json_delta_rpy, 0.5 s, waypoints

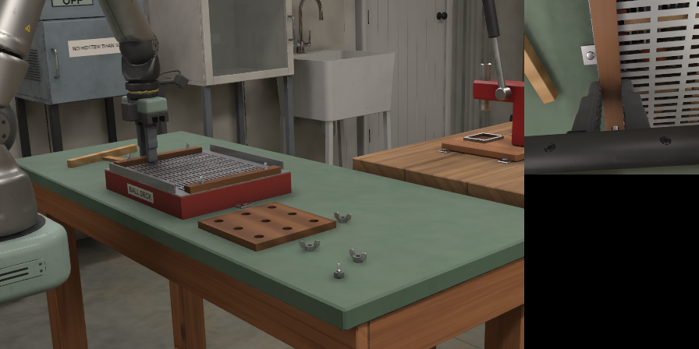R 430 198 56, 0 0 -100, 0 -100 0, 19. Base. Camera -276 -1129 369, 58 78 -24, 79 -61 -5

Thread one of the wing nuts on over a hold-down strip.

{"arm": {"position": {"x": 0.8, "y": -2.6, "z": 15.4}, "rotation": {"roll": 0.0, "pitch": 0.0, "yaw": 0.5}, "grip": 0.31}}
